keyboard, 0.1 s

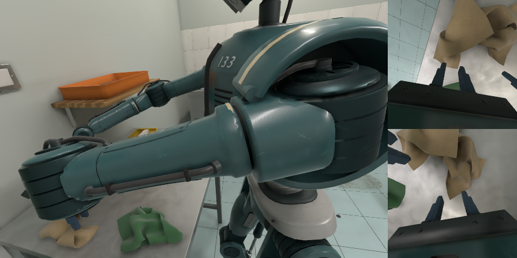R -425 445 522, -7 98 -17, -93 -1 37, 44. L -394 444 381, 0 100 0, 7 0 100, 30. Base. Camera 1330, -4 42 91, 99 10 0

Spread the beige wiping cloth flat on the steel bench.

R> d2 f4 s1 L> d1 f5 s1 q1
